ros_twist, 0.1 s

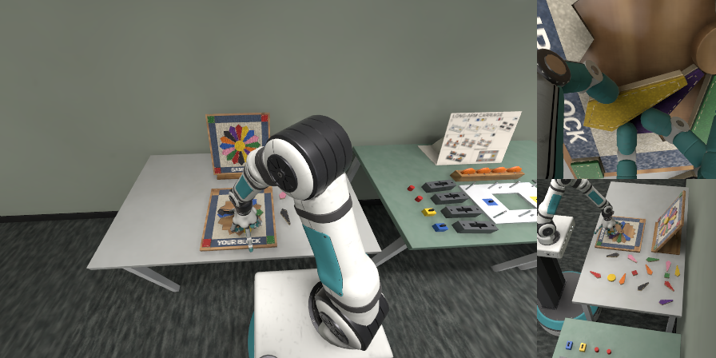R 400 261 35, 1 1 -100, 48 -88 0, 29, tips 0 -24 133, 103 -34 136, 12 17 133, -13 19 133, -104 -34 137. Base. Camera 19 184 797, 66 -4 -75, -5 -100 0

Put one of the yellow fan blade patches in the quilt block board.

twist: {linear: {x: 0.035, y: 0.009, z: -0.027}, angular: {x: 0.00, y: 0.00, z: 0.00}}
gripper: {position: 0.014}
thumb: {thumb_x: 0.000, thumb_y: 0.000, thumb_z: 0.000}
index: {index_x: 0.000, index_y: 0.000, index_z: 0.000}
middle: {middle_x: 0.000, middle_y: 0.000, middle_z: 0.000}
ring: {ring_x: 0.000, ring_y: 0.000, ring_z: 0.000}
little: {little_x: 0.000, little_y: 0.000, little_z: 0.000}
cmd_vel: {linear: {x: 0.000, y: 0.000}, angular: {z: 0.00}}
